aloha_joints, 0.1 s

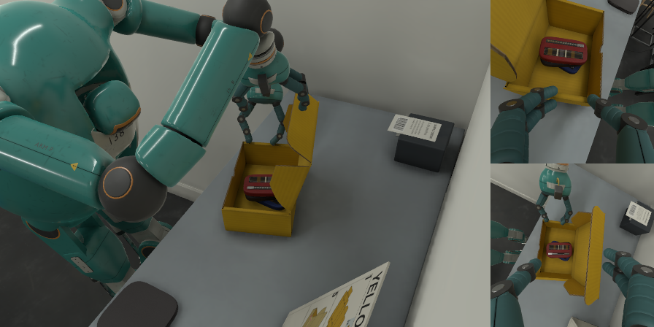R joints 84 36 -36 91 85 -100 56, 495 -16 286, 7 38 -92, 98 16 14, 93, tips 0 -56 146, 12 55 147, -12 54 147. L joints 45 50 -30 105 88 -80 55, 435 123 86, -2 -59 -81, -99 -12 11, 44, tips 0 31 145, 12 -29 146, -12 -31 147. Torso joints 474. Base. Camera 618 -698 759, -20 72 -67, 98 20 -8
[0.788, 0.874, -0.523, 1.832, 1.531, -1.390, 0.962, 0.35, 0.000, 0.031, 0.145, 0.012, -0.029, 0.146, -0.012, -0.031, 0.147, 1.473, 0.631, -0.620, 1.591, 1.485, -1.749, 0.986, 0.74, 0.000, -0.056, 0.146, 0.012, 0.055, 0.147, -0.012, 0.054, 0.147, 0.474, 0.000, 0.000, 0.000]

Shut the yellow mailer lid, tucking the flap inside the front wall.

[0.775, 0.872, -0.534, 1.840, 1.499, -1.376, 0.956, 0.35, 0.000, 0.030, 0.147, 0.012, -0.030, 0.146, -0.012, -0.031, 0.147, 1.648, 0.579, -0.787, 1.357, 1.604, -1.794, 1.072, 0.76, 0.000, -0.057, 0.146, 0.012, 0.056, 0.147, -0.012, 0.056, 0.147, 0.473, 0.000, 0.000, 0.000]
